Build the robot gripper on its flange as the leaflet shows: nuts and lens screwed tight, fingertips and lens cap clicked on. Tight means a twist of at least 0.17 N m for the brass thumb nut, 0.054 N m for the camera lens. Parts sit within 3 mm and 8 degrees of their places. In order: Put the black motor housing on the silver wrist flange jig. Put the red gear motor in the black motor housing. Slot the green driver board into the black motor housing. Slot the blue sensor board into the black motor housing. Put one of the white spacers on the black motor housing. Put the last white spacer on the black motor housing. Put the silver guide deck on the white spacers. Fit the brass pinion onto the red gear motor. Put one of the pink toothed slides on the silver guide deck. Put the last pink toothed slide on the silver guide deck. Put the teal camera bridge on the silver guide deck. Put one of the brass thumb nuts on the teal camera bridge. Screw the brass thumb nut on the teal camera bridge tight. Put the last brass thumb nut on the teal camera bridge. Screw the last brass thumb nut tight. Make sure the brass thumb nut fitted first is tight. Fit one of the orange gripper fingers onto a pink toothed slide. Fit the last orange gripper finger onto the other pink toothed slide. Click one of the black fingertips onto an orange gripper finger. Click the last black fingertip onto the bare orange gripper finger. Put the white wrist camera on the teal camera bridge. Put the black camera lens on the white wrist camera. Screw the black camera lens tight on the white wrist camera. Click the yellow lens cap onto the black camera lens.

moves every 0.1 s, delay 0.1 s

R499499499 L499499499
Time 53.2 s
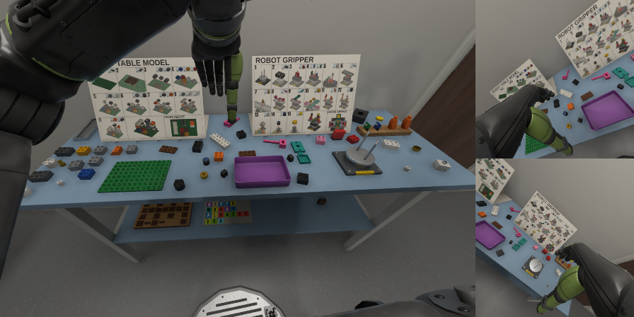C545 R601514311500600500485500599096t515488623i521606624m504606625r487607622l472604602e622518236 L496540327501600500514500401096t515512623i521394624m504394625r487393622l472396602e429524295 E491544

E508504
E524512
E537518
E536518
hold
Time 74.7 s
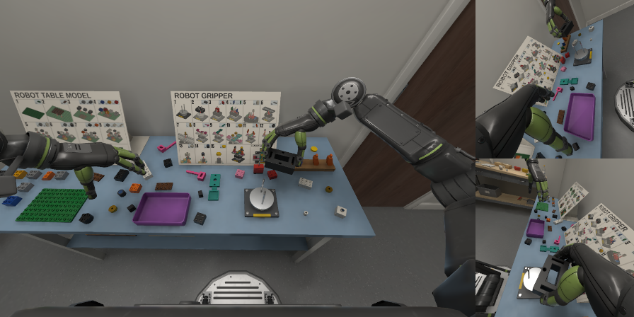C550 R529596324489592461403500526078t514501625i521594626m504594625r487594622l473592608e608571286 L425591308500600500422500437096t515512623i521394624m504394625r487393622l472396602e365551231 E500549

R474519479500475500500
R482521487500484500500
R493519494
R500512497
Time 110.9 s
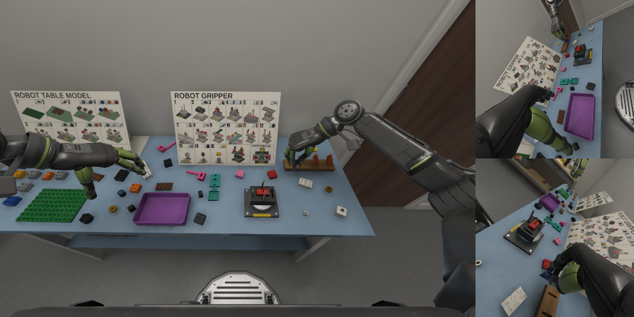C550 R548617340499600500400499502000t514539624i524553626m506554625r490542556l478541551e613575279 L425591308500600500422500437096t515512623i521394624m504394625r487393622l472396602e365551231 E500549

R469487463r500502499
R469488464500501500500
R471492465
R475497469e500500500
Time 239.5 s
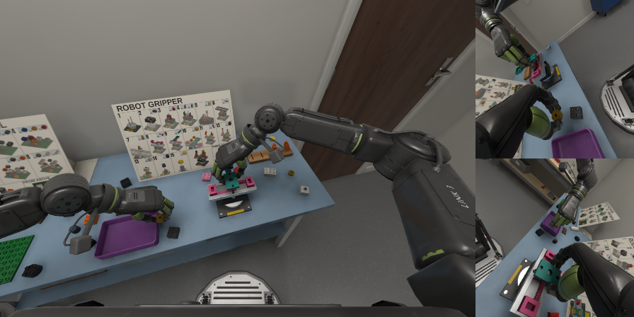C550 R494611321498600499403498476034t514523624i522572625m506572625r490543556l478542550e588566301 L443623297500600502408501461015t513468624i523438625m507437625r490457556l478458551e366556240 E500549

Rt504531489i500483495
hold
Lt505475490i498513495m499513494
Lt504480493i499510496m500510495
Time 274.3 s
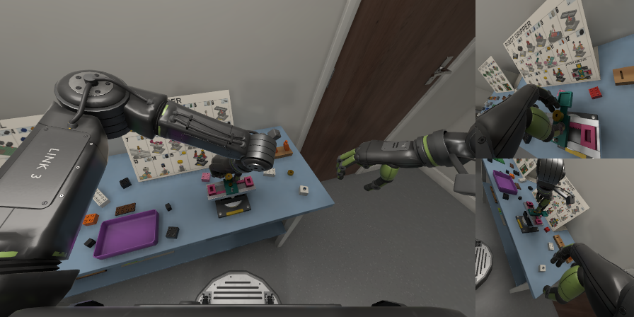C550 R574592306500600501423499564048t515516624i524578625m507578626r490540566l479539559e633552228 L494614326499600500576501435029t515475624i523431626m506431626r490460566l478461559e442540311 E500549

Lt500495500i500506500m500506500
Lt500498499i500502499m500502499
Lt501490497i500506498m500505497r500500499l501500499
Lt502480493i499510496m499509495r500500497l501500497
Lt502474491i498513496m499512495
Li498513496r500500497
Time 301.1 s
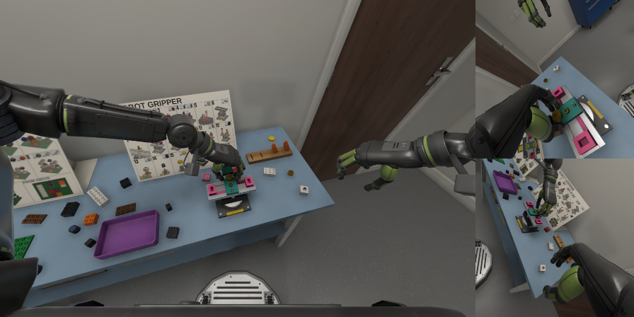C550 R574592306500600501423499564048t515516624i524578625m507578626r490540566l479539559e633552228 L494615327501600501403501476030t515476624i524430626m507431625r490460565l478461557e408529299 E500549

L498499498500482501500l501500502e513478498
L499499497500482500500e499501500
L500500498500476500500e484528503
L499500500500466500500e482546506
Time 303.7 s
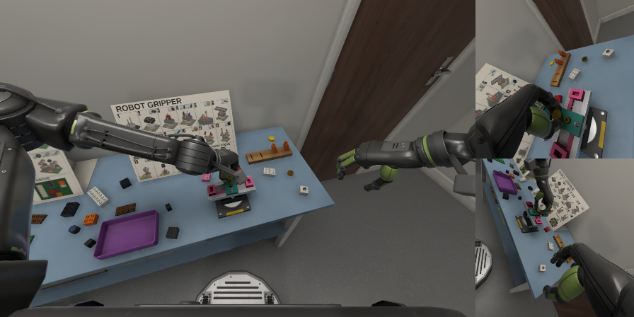C550 R574592306500600501423499564048t515516624i524578625m507578626r490540566l479539559e633552228 L494615326500600500438500422014t519467624i525438626m505438625r490460561l479460555e406538301 E500549

L499500498500533500500t497478491i497514495m500511496l500500498e496480493
L499500498500529500500t496480492m500509496r500499497l500500498
L499500498500527499500t495482493i498514495l500499498e509478498
L499499498500525499500t494483493m501508496l500499498e503495500
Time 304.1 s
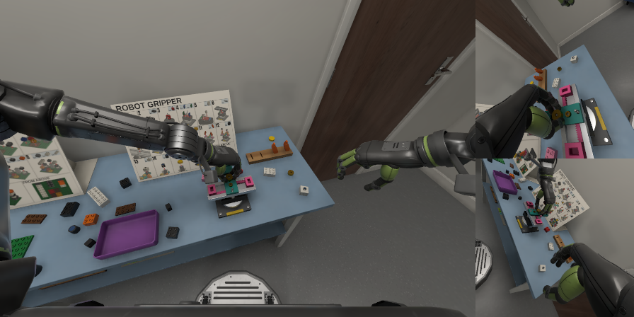C550 R574592305500600501423499564048t515516624i524578625m507578626r490540566l479539559e633552227 L494614326500600501410500457015t520467624i524437626m505438625r490459558l479460553e407530298 E500549

L499499498500523500500t495479492i498515495m500509496r499499499e493520502
L499499498500522500500t495475490i497516494m500511495l500499499e486537502
L498499499500523500500t496469486i496517493m500514494r500499499
L498499500500528500500t495470486r500499499
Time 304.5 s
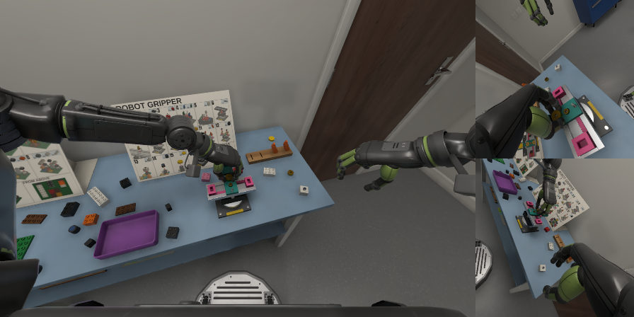C550 R574592306500600501423499564048t515516624i524578625m507578626r490540566l479539559e633552227 L494615326500600501401500483013t520467623i525440625m505438624r490459557l478459551e404538299 E500549

L499499499500532499500t493471487
L499499499500523499500t491473488r500499499
L499499499500510499500t490474488i497516494m500512494
Lt489476489i497514495m500511495
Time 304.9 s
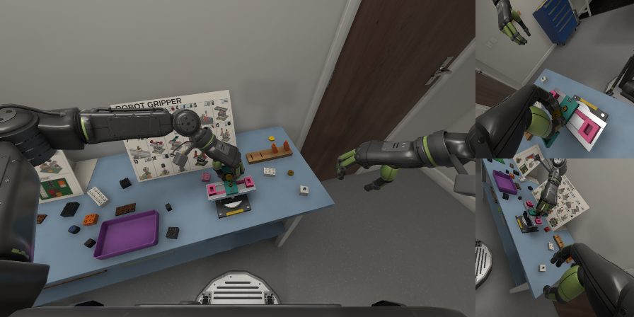C550 R574592305500600501423499564048t515516624i524578625m507578626r490540566l479539559e633552227 L494615326501600500402501518012t522466623i524440625m505439624r490458556l478458551e404549301 E500549

Lt487478490i497513495
Lt487479491i497512496m501510496
Lt487480491
hold
L499499501
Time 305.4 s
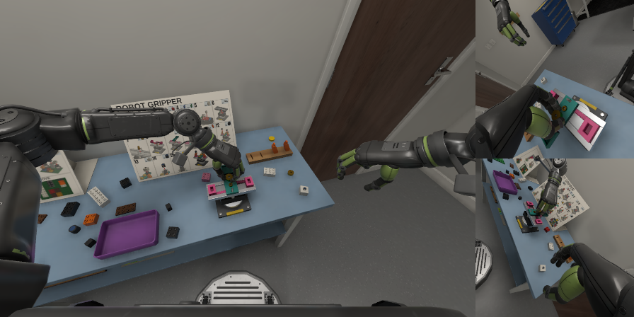C550 R574592306500600501423499564048t515516624i524578625m507578626r490540566l479539559e633552228 L494615327501600500402501519014t520467623i524439625m505438625r490457556l478458551e404549301 E500549

hold
Lt488477490i498513495m501511495
hold
hold
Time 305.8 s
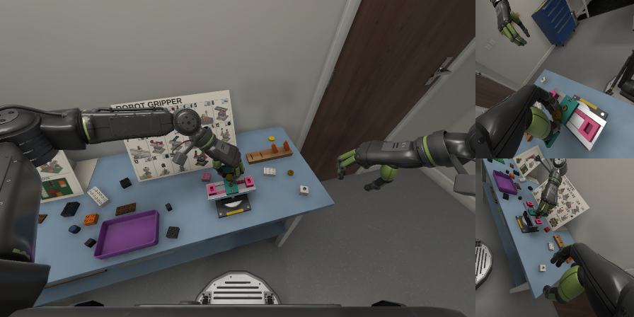C550 R574592306500600501423499564048t515516624i524578625m507578626r490540566l479539559e633552228 L493615327501600500402501519014t511467623i525439626m506438625r490457556l478458551e404550301 E500549

L499499499500486501500t498487496i498508498m500506498
L499500499501472501500t501499500i499501500m500501500e495472494
L499500499501468501500t502502500i499498500m500498500
L499500500500471500500t503504500i500495500m500496500
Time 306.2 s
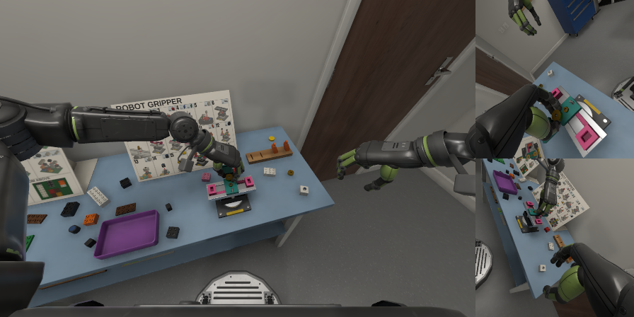C550 R574592306500600501423499564048t515516624i524578625m507578626r490540566l479539559e633552228 L494614327500600501401500487017t509469623i525438626m506436625r490457556l478458551e403540300 E500549

L498500500500474500500t504507500i500492499m500494499r500501502l500501501e507475498
L498499498500476500500t505507501i499492500m500494500r500501504l501502503e500491498
L499499497500476500500t503504501i499496500m500497500l501502506e495513500
L499500498500469500500t502501501r500501506l500500504e492534502
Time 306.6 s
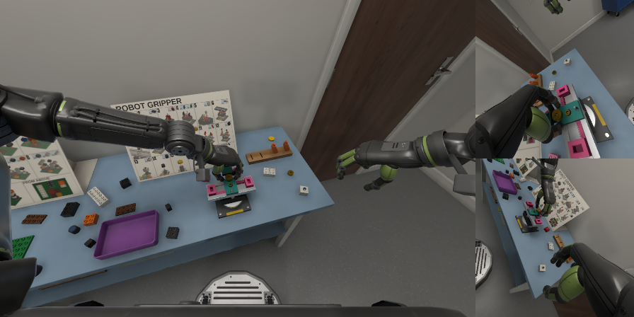C550 R574592306499600501423499564048t515516624i524578625m507578626r490540566l479539559e633552228 L493615326500600500410500456030t513475624i524430625m506431625r490459559l479460553e404534298 E500549

L500499500501461500500l500500502e498545506
L499498501502458500500i500501500r500501505l500500502
L500497501502461500500r500500502
L500499499501472500500r500500502
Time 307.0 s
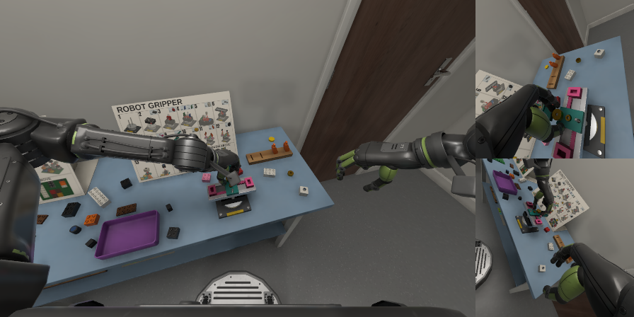C550 R574593306500600501423499564048t515516624i524578625m507578626r490540566l479539559e633552227 L494616327500600501454501411030t514476624i524431625m506431625r490460565l478460558e406551302 E500549

L500499499500487500500l500500502
hold
hold
hold
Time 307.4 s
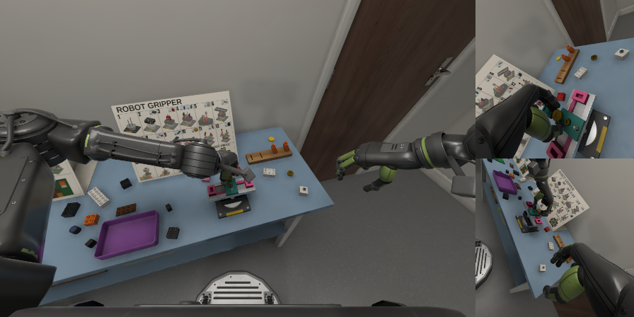C550 R574593306500600501423499564048t515516624i524578625m507578626r490540566l479539559e633552228 L494616327500600501464501407030t514475624i524431625m506431625r490460566l478460559e408552303 E500549

Ll501501500
hold
L500499498
hold
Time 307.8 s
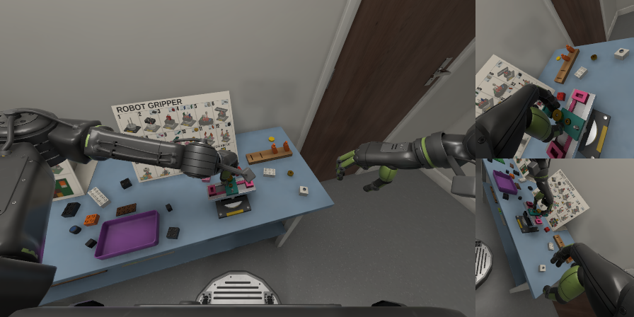C550 R574593306500600501423499564048t515516624i524578625m507578626r490540566l479539559e633552227 L494616327500600501464501407030t514475624i524431625m506431625r490460566l479461559e408552303 E500549

L499499498
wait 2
Lt501495500i500505500m501505500
Lm501509500
Li500506500m500504500
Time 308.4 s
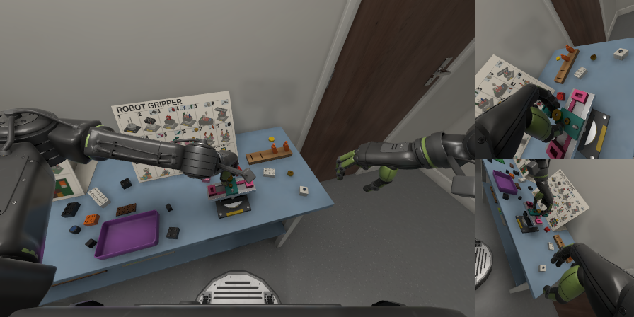C550 R574593306500600501423499564048t515516624i524578625m507578626r490540566l479539559e633552227 L494616326500600501464501407025t515473624i524433626m506433625r490460566l479461559e408552303 E500549

Lt500496500i500506500m500499500
hold
Lt500501500i499502499m500501500
Lt502485495i498509497m499509497r500500499l500499499
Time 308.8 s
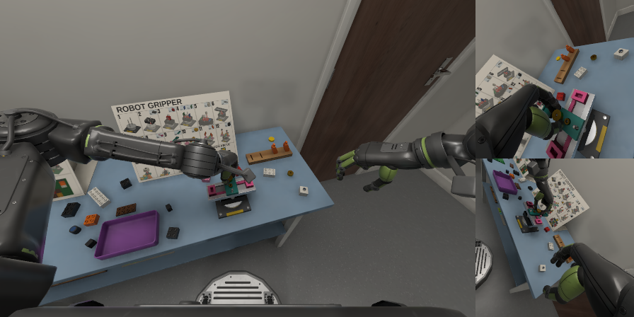C550 R574593306500600501423499564048t515516624i524578625m507578626r490540566l479539559e633552227 L494616326500600501464501407020t515470625i524437626m506434625r490460566l479461559e408552303 E500549

Lt504469486i497517493m499517493r500500497l500500498
L499499499500503500500t505459478i496524490m499521490l500500497
L499499499500520500500t504466484i497519492m499517492r500500497l501500497
L499499499500538500500t502473488i497516494m500513494r500500497
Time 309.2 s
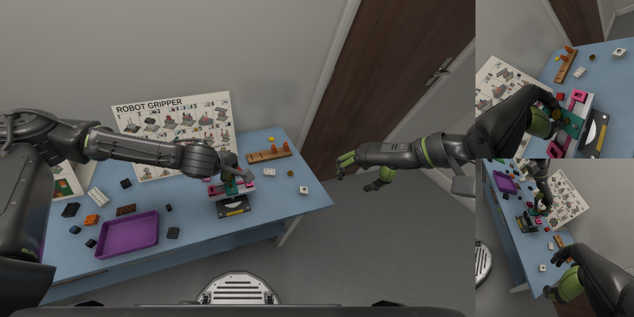C550 R574593306499600501423499564048t515516624i524578625m507578626r490540566l479539559e633552227 L494616326499600501453500412015t517467623i524438625m506438624r491460563l479461557e406551302 E500549

L499499498500542500500t501469486i497518493m500515493l501499498e482484488
L499499498499538499500t499467484i496520492r500500497l500500498
L500499497499535499500t496466483i496523490m500514493l500500498
L500499497499533499500t492469485i497522491m499512495r499500497l500500498
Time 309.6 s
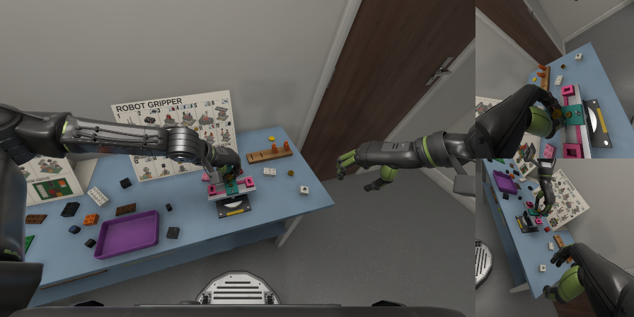C550 R574592305500600501423499564048t515516624i524578625m507578626r490540566l479539559e633552227 L494615327500600501412500452012t525465623i524437625m506440624r491460560l479461554e401545298 E500549

L499498497500531500500t489471487i497520492m499511495l500499498
L500498497500530500500t486474488m500509496r499499498e502517503
L500498497500532499500t484477489i496518493l500499499e503531504
L500498497499535499500t482479490i497515495m502506497l500499499
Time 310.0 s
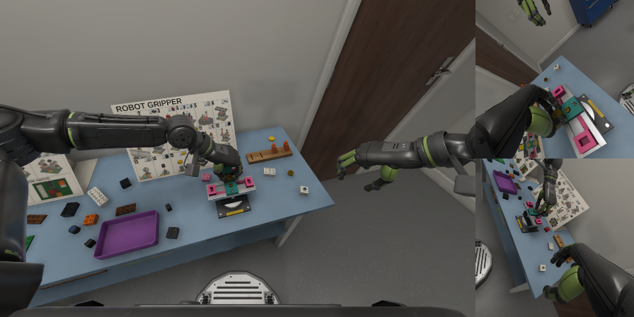C550 R574592305500600501423499564048t515516624i524578625m507578626r490540566l479539559e633552227 L493615327500600501400500494010t526464623i525436626m504443623r490459557l478459552e401550299 E500549

L501497495499528499500t481482492i497515495m502503498r500499499
Lt482484493i497514496m502501499l500499499
L501497494500505500500t484485494i498515495m502500499r500498499
Li498516494
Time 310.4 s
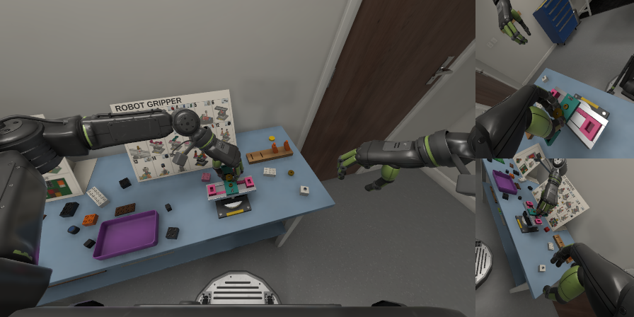C550 R574591305500600501423499564048t515516624i524578625m507578626r490540566l479539559e633552226 L494614327501600501402501517012t523466623i524435626m505443624r490458556l478458551e403554300 E500549

hold
Lt488482493m501501499
Lt493491497i498508498
Lt500500499i500499500m500499500
Lt500502500i500497500m500497500
Lt499504500i500495500m500495500
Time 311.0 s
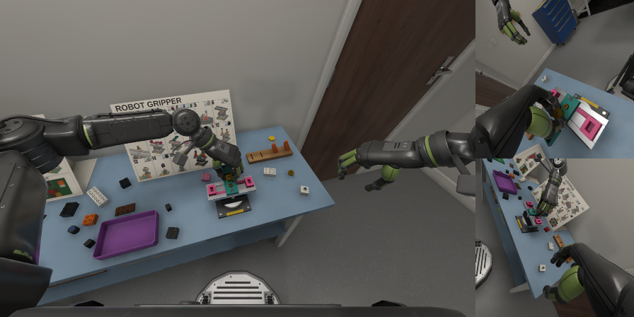C550 R574591305500600501423499564048t515516624i524578625m507578626r490540566l479539559e633552226 L494614327501600501402501518013t524467623i525435626m505443624r490457556l478458551e403554300 E500549

Lt496507501i499494500m501489501r500502502l500501502
Lt492508501i499496500m501487502r500503504l500501503
Li499499500m502490501r500502506l501502506
Lt495502501i499501500m501497501l501501504
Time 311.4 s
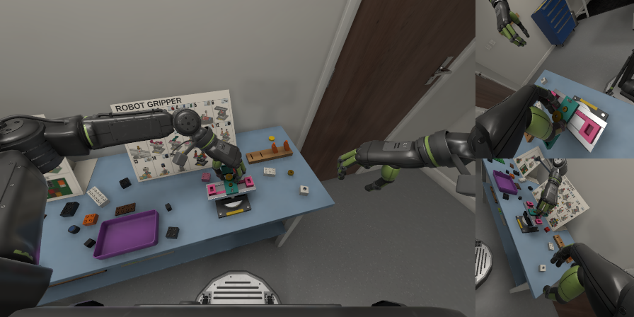C550 R574591305500600501423499564048t515516624i524578625m507578626r490540566l479539559e633552228 L494614326501600501402501519030t519475624i525429626m505431625r490460559l478459553e403554301 E500549

Lt498500500r500500503l500500503
Lr500500502l500500502
Lr500500502
L499499498r500500502
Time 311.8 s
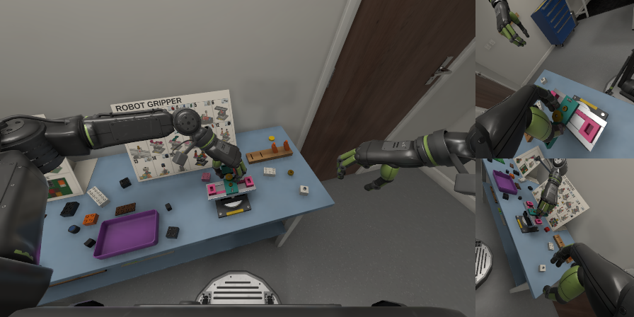C550 R574592306500600501423499564048t515516624i524578625m507578626r490540566l479539559e633552228 L494614327501600500402501519031t516476624i524430626m506430625r490460563l478460557e403555301 E500549

Lt499500500r500500502l501500501
Lr500500502
hold
L498499500l500501501
hold
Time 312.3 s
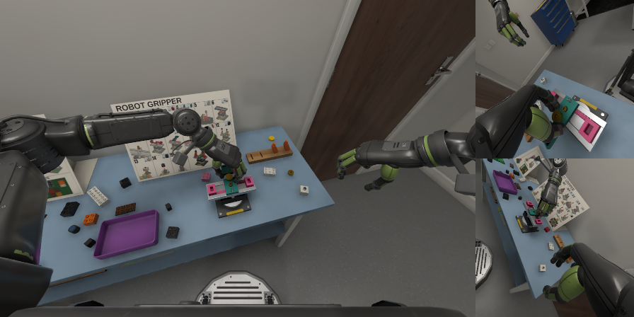C550 R574591306500600501423499564048t515516624i524578625m507578626r490540566l479539559e633552228 L494614327501600501402501519031t515476624i524430626m506430625r490460566l479460559e403555301 E500549

hold
R498500500t500501500i500499500m500498500 L499497499
R495507508500499500500t500505500i500495500m500494500 L498486499
R491515517500498500500 L496475498500499500500
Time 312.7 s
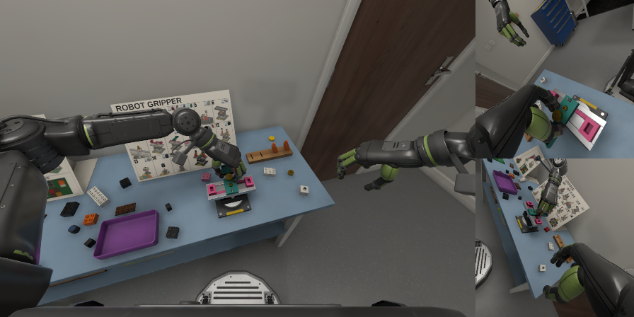C550 R574592306500600501423499564047t515516624i524578625m507577626r490540566l479539559e633552230 L493613327501600500402501519031t515476624i524430626m506430625r490460566l479461559e403554300 E500549

R487524526500497500500i500495500m500495500 L482473495500494500500
R484530533500496500500t500503500i500498500m500498499 L467477490500488500500
R482532536501496499500t501517496i499492498m499491497r500500498l500501499 L454482486500484500500
R482532536501496499500t500506499i499497499m500496499r500500499l500501500 L449487483500482500500e457489457
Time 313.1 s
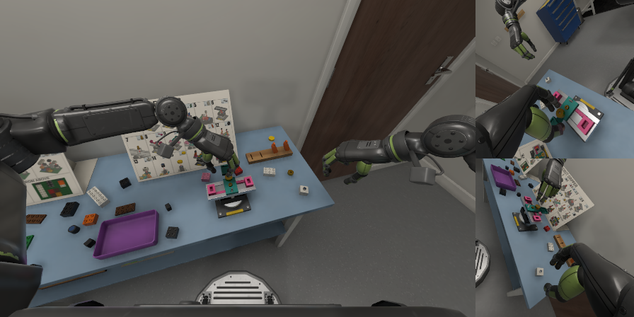C550 R568604319499600500420499560036t515521624i524572625m507571625r490540566l479539559e631555246 L484603324501600501400501507031t515476624i524430626m506430625r490460566l479461559e390549290 E500549

R483533536501495500500t501516496i499491498m500492498r500500498l500501498 L447489483499481500500
R484533536501495500500t499492502i501504501m500505502r500500501l500500501 L448490483499481500500
R484533536501496500500 L448490484500481501500
R484533536501496500500 L448490484500481501500
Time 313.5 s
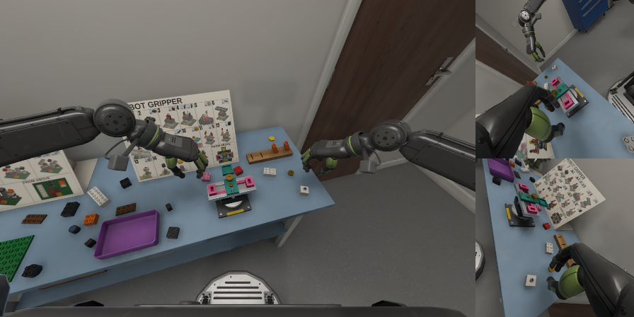C550 R561619335499600500416499555022t515530623i523568624m506567624r490540565l478539559e625562264 L461599318501600501402501478031t515476624i524430626m506430625r490460566l479461559e373548268 E500549

R485534533501496500500t500495501i500502501 L448490483499482500500
R487533528501497500500 L449490484499482500500
R493528517 L450490484500482501500
R498521506 L454491485500483501500
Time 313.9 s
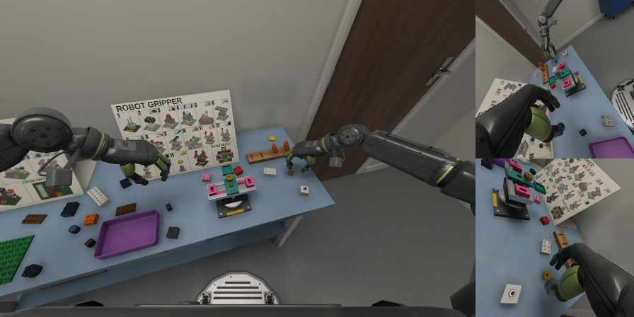C550 R556634348499600500414499550034t515522624i524572626m506571625r490541566l478539560e617570276 L438595311501600501413501452031t515476624i524430626m506430625r490460566l479461559e366552241 E500549

R501512500 L466493488499487500500
R501506500 L477494493499492500500
L489497497500496501500
R500500500
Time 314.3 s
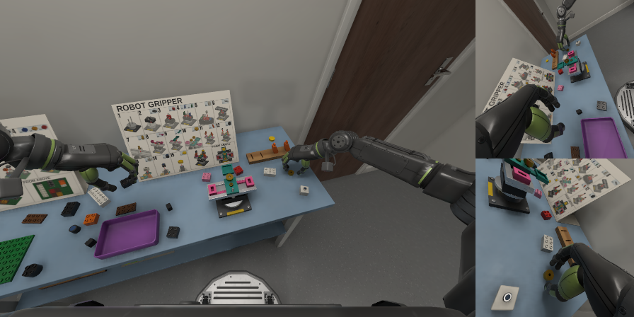C550 R555639350499600501414499550035t515522624i524572626m506571625r490541566l478539560e616572277 L424592308501600501422501437031t515476624i524430626m506430625r490460566l479461559e365554231 E500549

L500499499
hold
hold
hold
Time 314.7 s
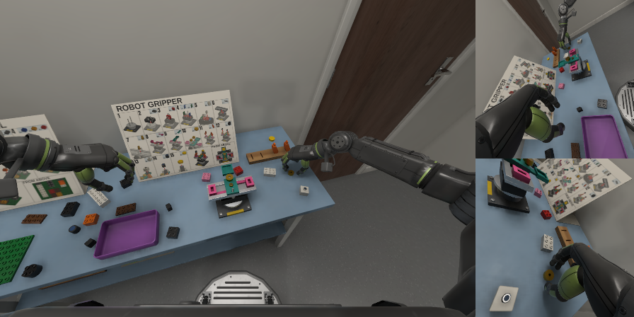C550 R555639350499600501414499550035t515522624i524572626m506571625r490541566l478539560e616572277 L424592308500600501422501437031t515476624i524430626m506430625r490460566l479461559e365554230 E500549

hold
R500499499500499500500
hold
hold
L501499499
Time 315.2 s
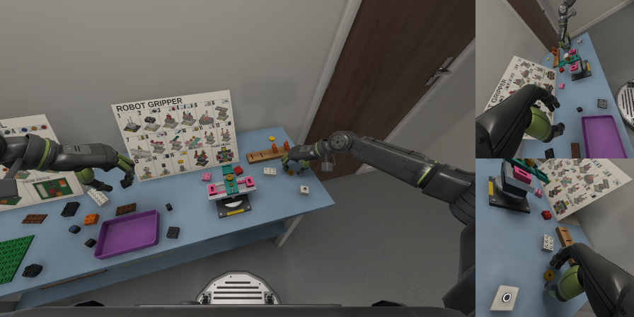C550 R555639349499600501413499550035t515522624i524572626m506571625r490541566l478539560e616572277 L424592308500600501422501437031t515476624i524430626m506430625r490460566l479461559e365554230 E500549

hold
R502499499
hold
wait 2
R500507500
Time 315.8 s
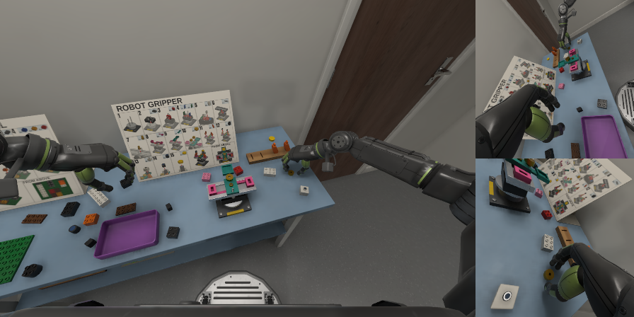C550 R556639349499600501413499550035t515522624i524572626m506571625r490541566l478539560e616572277 L424592308500600501422501437031t515476624i524430626m506430625r490460566l479461559e365554230 E500549

R500513501500501499500
R500510500
hold
hold
